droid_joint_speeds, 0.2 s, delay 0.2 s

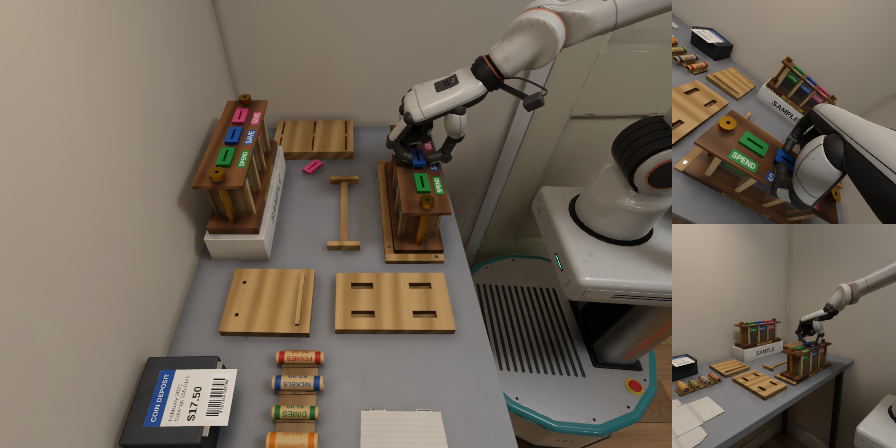R joints 2 -22 135 2 27 -20, 517 19 138, 12 -1 -99, 99 7 12, 9, tips 25 44 154, 25 85 156, 9 64 89, -14 60 79, -31 59 73. Torso joints 377. Base. Camera 609 644 620, 9 -67 -73, -99 -10 -3

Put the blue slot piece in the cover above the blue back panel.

[-0.01, 0.02, 0.03, 0.02, -0.07, 0.02, 1.00, 0.000, 0.000, 0.000, 0.000, 0.000, 0.000, 0.000, 0.000, 0.000, 0.000, 0.000, 0.000, 0.000, 0.000, 0.000, 0.000, 0.000, 0.000, 0.00]
